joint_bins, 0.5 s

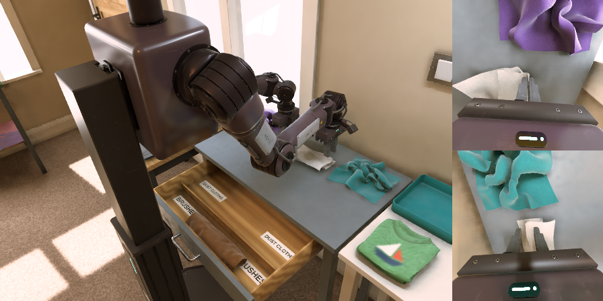R joints 26 -5 -13 64 4 -87 -80, 592 -112 864, 7 0 -100, -100 0 -7, 25. L joints 42 0 -18 36 -45 -73 -34, 597 115 821, -2 0 -100, 100 0 -2, 3. Torso joints 847. Base. Camera -241 -682 1613, 45 67 -59, 79 -61 -10

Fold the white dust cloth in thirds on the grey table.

65 151 103 211 159 164 117 52 129 128 128 126 129 129 127 9 128 128 128 128
